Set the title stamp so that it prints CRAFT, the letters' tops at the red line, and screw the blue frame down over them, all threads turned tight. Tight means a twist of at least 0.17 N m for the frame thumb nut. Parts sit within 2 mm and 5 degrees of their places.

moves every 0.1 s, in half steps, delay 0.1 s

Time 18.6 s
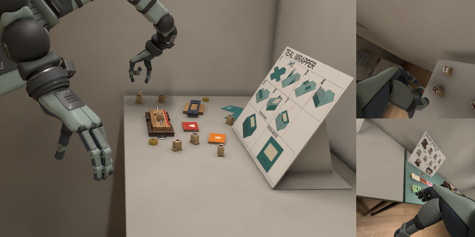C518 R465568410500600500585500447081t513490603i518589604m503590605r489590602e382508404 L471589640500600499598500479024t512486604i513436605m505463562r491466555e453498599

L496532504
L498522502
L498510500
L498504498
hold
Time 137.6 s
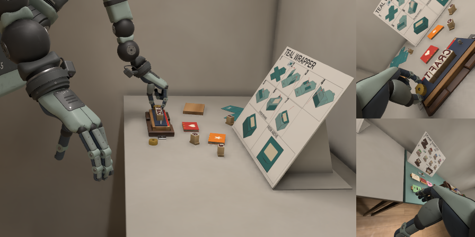C518 R465568410500600500585500447081t513490603i518589604m503590605r489590602e382508404 L489600599500600500400500492005t504472604i523447606m505463559r492465552e442486604

Li504499499
Lt500505500i499496500
Lt507507500i492493500
Lt513507500i487493500
Lt514505500i487496500
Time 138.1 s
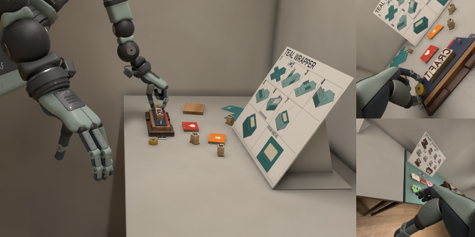C518 R465568410500600500585500447081t513490603i518589604m503590605r489590602e382508404 L489601599500600500400500492010t502476604i525444605m505463559r492465552e442486604

Lt509499500i492502500
Lt504491499i497510499
Lt501485497i501515497
Lt498486497i502515496
hold
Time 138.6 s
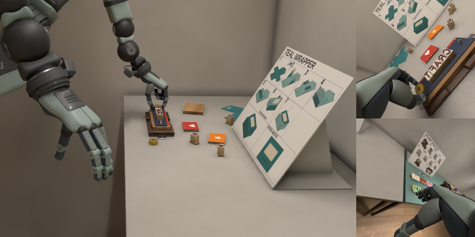C518 R465568410500600500585500447081t513490603i518589604m503590605r489590602e382508404 L489601599500600500400500492010t515476604i513444605m505463559r492465552e442486604

Lt497487497i503514496
Lt498486496i504514495
Lt497486496i504514495
Lt498485496i504515495
Lt498484497i503515496
Lt499483497i501516496
